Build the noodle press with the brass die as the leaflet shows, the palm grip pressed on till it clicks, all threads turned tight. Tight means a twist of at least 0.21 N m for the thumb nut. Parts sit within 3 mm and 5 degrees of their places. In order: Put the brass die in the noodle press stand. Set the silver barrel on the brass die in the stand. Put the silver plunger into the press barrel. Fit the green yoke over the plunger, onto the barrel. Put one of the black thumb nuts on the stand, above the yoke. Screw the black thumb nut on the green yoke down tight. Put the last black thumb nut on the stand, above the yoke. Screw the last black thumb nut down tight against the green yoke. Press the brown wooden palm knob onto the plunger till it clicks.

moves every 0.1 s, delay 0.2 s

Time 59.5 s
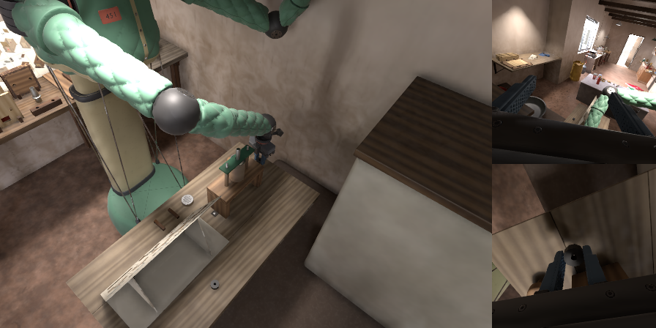C549 R529758479500600500570500428028e459626405 L571557509478507403402500522110e539662604

R494445491500487500500
R494446490500487501500
R494445490500486501500
R492445487500486500500e489469486
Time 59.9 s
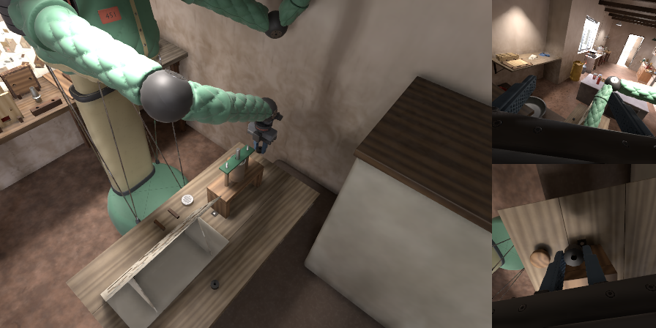C549 R527735476500600500581500442028e456609397 L571557509478507403402500522110e538662604

R489448483501486500500e486470484
R486452476500485500500
R483458470500485500500
R480468462500486500500
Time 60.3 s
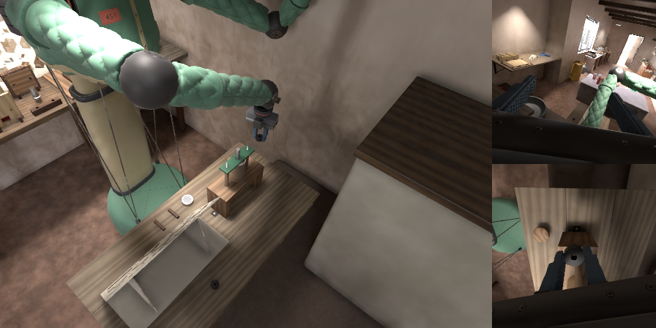C549 R524713470500600500592500460028e449593390 L571557509478507403402500522110e539662603

R479479459500487501500
R480488463500489501500
R484494473500491500500
R491502488e495504495
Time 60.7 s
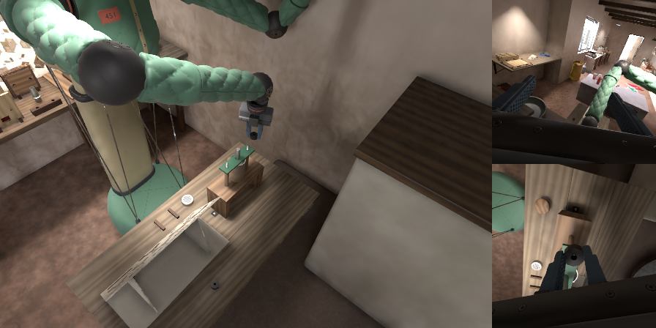C549 R516700456500600500598500479028e436584378 L571557509478507403402501522110e539662604

R496506498e504508502
R498505502e507507505
hold
R498499500500500500500
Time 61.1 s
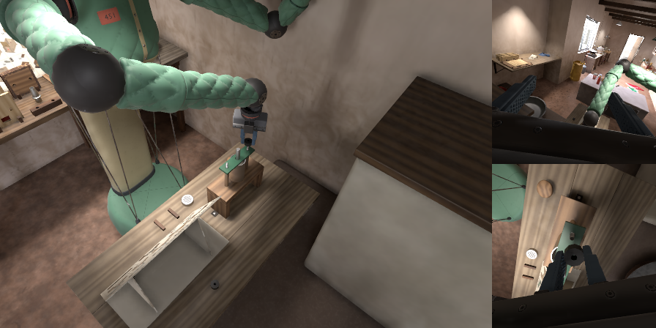C549 R512700449500600500599500487028e431583373 L571557509478507403402500522110e538663604

R498498499
R498499500
R499503504
R499506508
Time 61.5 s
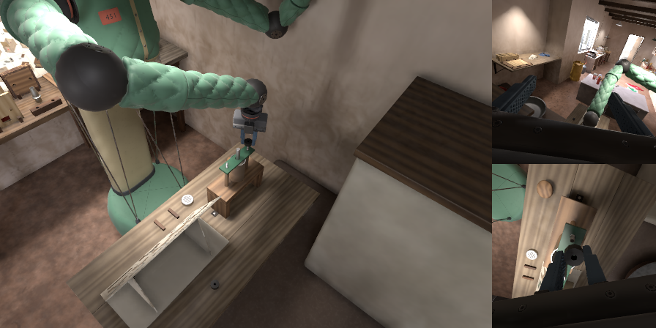C549 R512701449500600500599500487028e431583373 L571557509478507403402500522110e539662604

R499507508
R499506505
R499506502
R498506501500500500500
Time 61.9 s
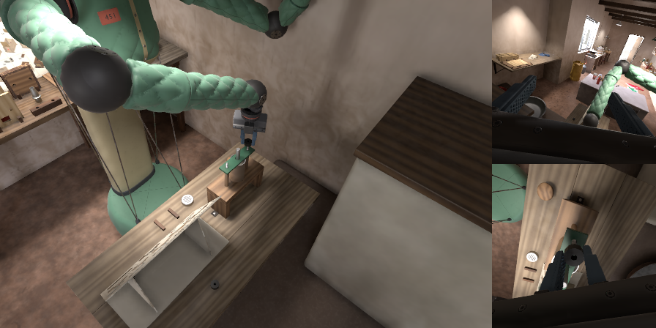C549 R512703452500600500599500487028e433585375 L571557509478507403402500522110e539663604

R498505500
R498505500
hold
hold
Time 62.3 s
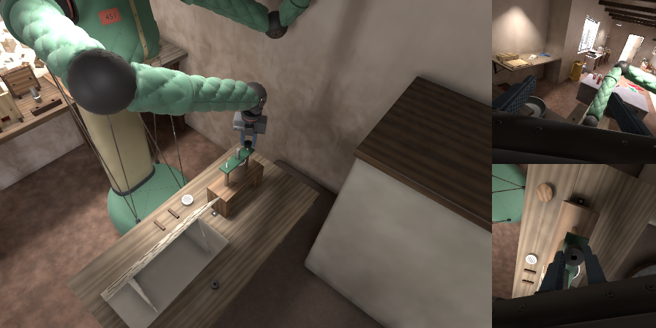C549 R513706452500600500599500487028e434587375 L571557509478507403402500522110e539662604

hold
hold
R498502500
R498505500
R499506500
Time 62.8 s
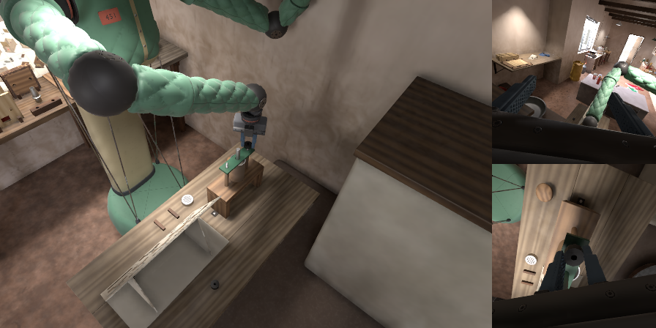C549 R513707452500600500599500487028e434588375 L571557509478507403402500522110e539662604

R499504499
R499502499
R498501500500503500500
R498499500500522500500
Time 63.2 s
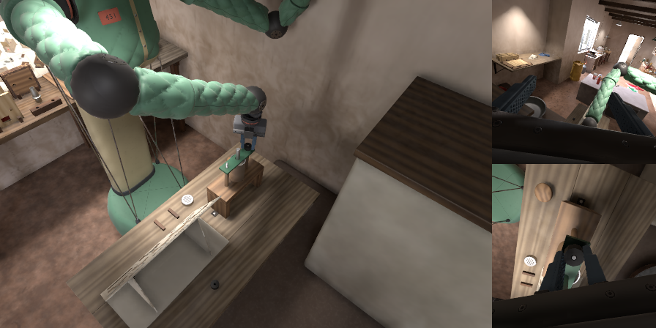C549 R513710452499600500599501487028e435589376 L571557509478507403402500522110e539662604

R499499500500542500500e505504504
R499499499499552500500
R499499500499553500500
R499499499499555500500
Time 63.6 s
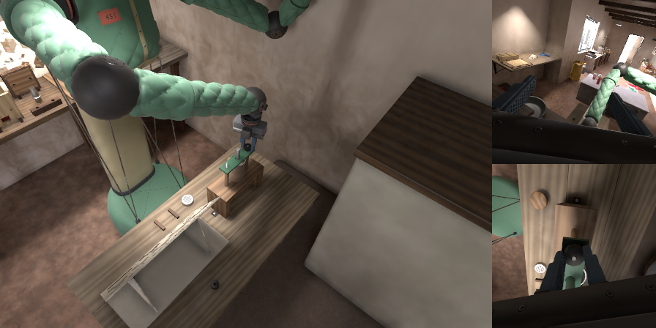C549 R513710452499600500591501458028e435589376 L571557509478507403402500522110e539662604

R499499499499556500500e504504503
R499499499499555500500
R499499499499554500500
R499499499499555500500e505504504
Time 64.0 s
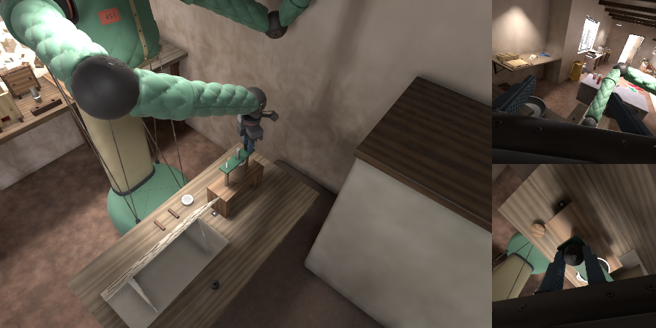C549 R513710452499600500536501407028e435590376 L571557509478507403402500522110e539662604

R499499499499555500500
R499499499499555500500
R499499499499555500500
R499499499499554500500e506503505
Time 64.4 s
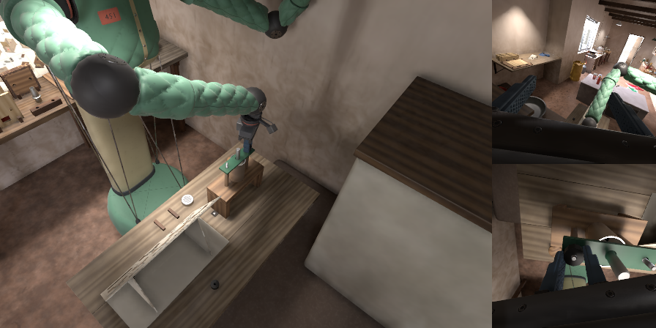C549 R513710452500600501460500408028e435589376 L571557509478507403402500522110e539662604

R499499499499554500500
R499499499499554501500
R499499498499554501500
R498499498499554501500e506504505
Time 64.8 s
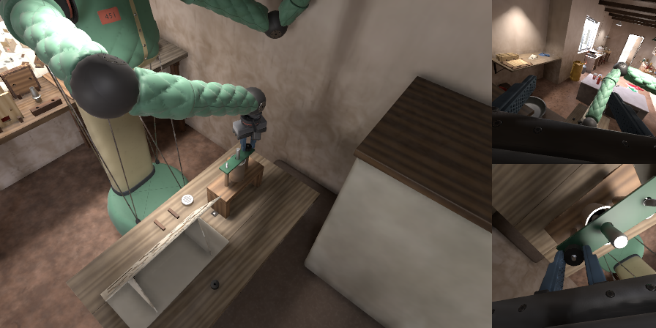C549 R513710452500600501407500464028e435589376 L571557509478507403402500522110e538662604

R498499498499551501500
R498499499499532501500
R498499499499513501500
hold
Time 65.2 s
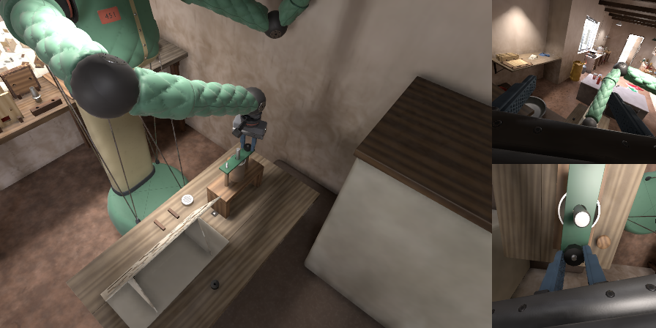C549 R513710452500600501408500539028e435589376 L571557509478507403402500522110e538662604

hold
R498499498499499500520
hold
R498499499
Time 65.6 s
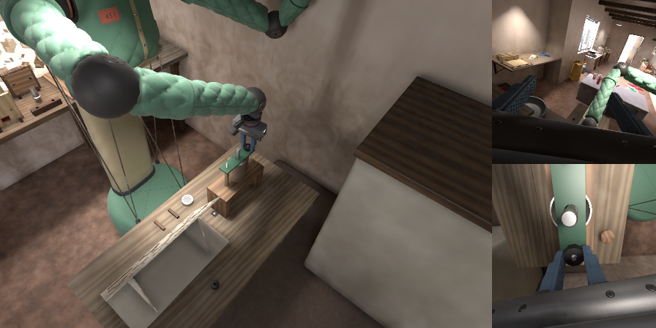C549 R513710452500600500413500549028e435589376 L571557509478507403402500522110e538662604

R499499500500500501500
R499499500500496500500
R498499500500478500500
R498498500500457500500e504506503
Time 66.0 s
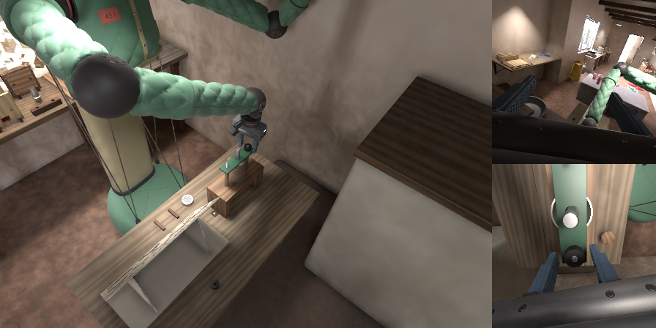C549 R513710452499600500413500549048e435589376 L571557509478507403402500522110e538662604

R498498500501446500500
R498498500501444500500e504506503
R498499500500445500500
R499498500500444500500
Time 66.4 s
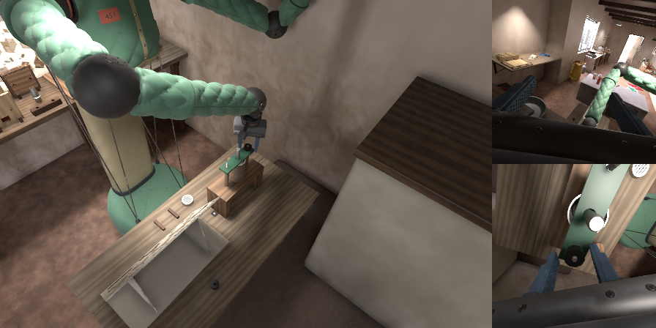C549 R513710452499600500400499500048e435590376 L571557509478507403402500522110e538662604

R499499500500444500500e504506503
R499499500501444500500
R498498500501443500500e504505503
R498498500500444500500
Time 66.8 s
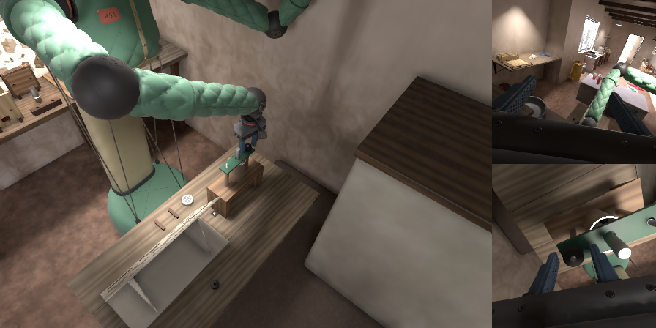C549 R513710452499600500430499428048e435590376 L571557509478507403402500522110e538662604

R498498500500444500500
R498499500500444500500e504507503
R499499499501444500500
R499499500501444500500e504505503
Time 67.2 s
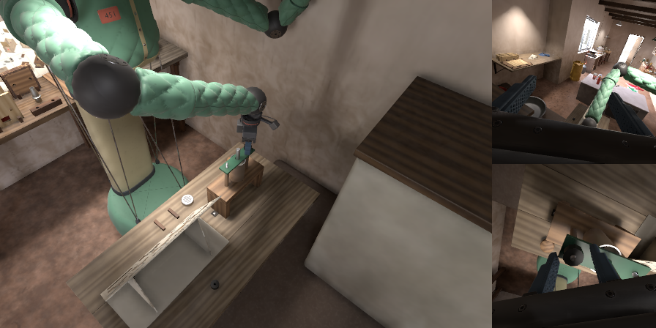C549 R513710452499600499504500400048e435590376 L571557509478507403402500522110e538662604

R498499500501444500500
R498498500500445500500
R498499500500444500500e503506502
R498498500501444500500
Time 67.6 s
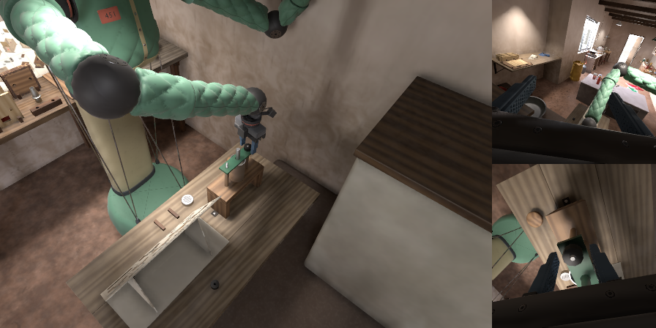C549 R513710452499600500575500434048e435589376 L571557509478507403402500522110e538662604

R498498500501444500500e504503504
R498498500500444500500
R499498500500444500500
R499498499500443500500
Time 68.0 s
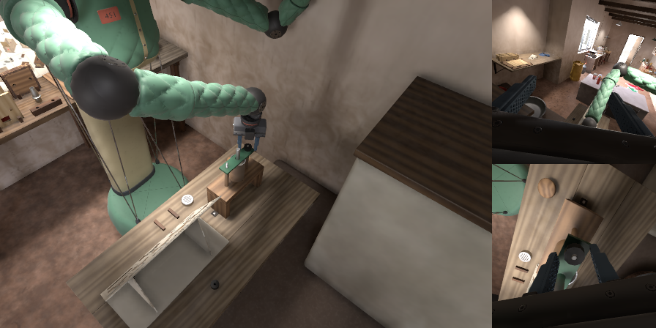C549 R512710452499600500600501509048e435589376 L571557509478507403402500522110e538662604

R498499499501444500500e503505502
R498499500501445500500
R499498500500444500500
R498499500500444500500e505505504
